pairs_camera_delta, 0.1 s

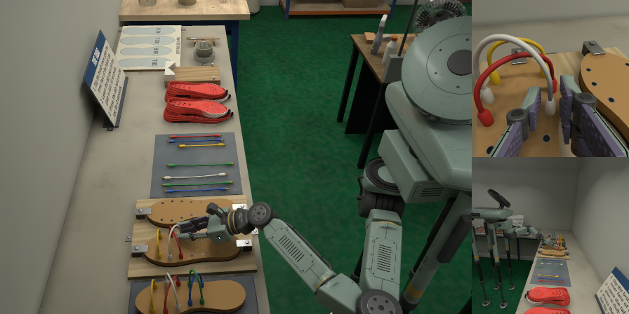R -149 217 1202, -91 23 35, 12 -66 74, 20. Base. Camera 1027, 3 -75 -66

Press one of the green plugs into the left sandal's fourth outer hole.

position x=+6 y=-1 z=-2 rotation rx=-0.4 ry=+0.9 rz=-1.1 | base forward=+0 left=+0 turn_left=+0.0
